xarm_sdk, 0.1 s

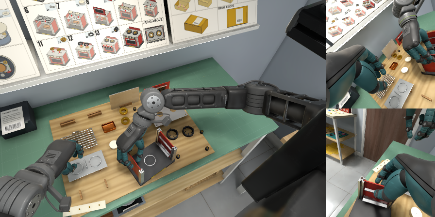R 384 92 116, -35 5 -93, 0 100 6, 15, tips 15 32 124, 23 61 126, 6 62 125, -10 40 66. L 434 251 210, 20 -17 -96, -74 62 -26, 15, tips 15 -32 124, 24 -62 125, 7 -62 125, -10 -40 66. Base. Camera 113 222 798, 48 -39 -79, -55 -83 9
right.set_servo_cartesian([383.9, 91.9, 116.3, 176.5, -20.7, -178.5])
right.set_gripper_position(133)
right.move_thumb(14.8, 31.6, 124.3)
right.move_index(23.4, 61.5, 125.6)
right.move_middle(6.1, 61.8, 125.5)
right.move_ring(-9.9, 39.8, 65.6)
left.set_servo_cartesian([434.4, 251.1, 210.3, -164.8, -0.2, -130.3])
left.set_gripper_position(136)
left.move_thumb(14.6, -31.6, 124.4)
left.move_index(23.8, -61.7, 125.3)
left.move_middle(6.6, -62.2, 125.5)
left.move_ring(-9.8, -40.3, 65.6)
base.move(0.0, 0.0, 0.0)

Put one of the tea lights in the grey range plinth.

right.set_servo_cartesian([395.4, 88.6, 141.2, 177.0, -19.7, -180.2])
right.set_gripper_position(377)
right.move_thumb(14.8, 14.7, 124.3)
right.move_index(23.4, 78.5, 125.6)
right.move_middle(6.1, 79.8, 125.5)
right.move_ring(-9.9, 39.8, 65.7)
left.set_servo_cartesian([434.8, 250.8, 210.5, -164.8, -0.2, -130.3])
left.set_gripper_position(138)
left.move_thumb(14.5, -31.4, 124.4)
left.move_index(23.8, -60.9, 125.5)
left.move_middle(6.5, -62.3, 125.5)
left.move_ring(-9.8, -40.4, 65.7)
base.move(0.0, 0.1, 0.0)
